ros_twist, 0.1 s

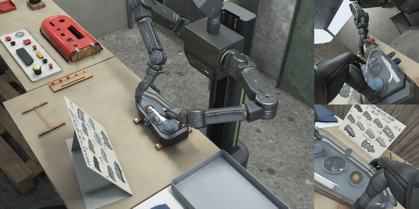R 460 18 113, -2 21 -98, 100 -3 -2, 81, tips 11 -21 98, 16 96 100, 2 94 104, -12 91 102, -24 90 84. L 469 213 130, 4 -38 -92, -8 92 -38, 63, tips 12 14 102, 13 -87 104, 5 -37 62, -8 -33 56, -18 -32 50. Base. Camera 1211 1171 1311, -42 -61 -67, -81 59 -3

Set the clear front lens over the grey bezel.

right_twist: {linear: {x: 0.001, y: -0.002, z: -0.008}, angular: {x: 0.00, y: 0.00, z: 0.00}}
right_gripper: {position: 0.080}
right_thumb: {thumb_x: 0.000, thumb_y: 0.000, thumb_z: 0.000}
right_index: {index_x: 0.000, index_y: 0.000, index_z: 0.000}
right_middle: {middle_x: 0.000, middle_y: 0.000, middle_z: 0.000}
right_ring: {ring_x: 0.000, ring_y: 0.000, ring_z: 0.000}
right_little: {little_x: 0.000, little_y: 0.000, little_z: 0.000}
left_twist: {linear: {x: -0.001, y: -0.001, z: -0.007}, angular: {x: 0.01, y: 0.00, z: -0.04}}
left_gripper: {position: 0.048}
left_thumb: {thumb_x: 0.000, thumb_y: 0.000, thumb_z: 0.000}
left_index: {index_x: 0.000, index_y: 0.000, index_z: 0.000}
left_middle: {middle_x: 0.000, middle_y: 0.000, middle_z: 0.000}
left_ring: {ring_x: 0.000, ring_y: 0.000, ring_z: 0.000}
left_little: {little_x: 0.000, little_y: 0.000, little_z: 0.000}
cmd_vel: {linear: {x: 0.000, y: 0.000}, angular: {z: 0.00}}
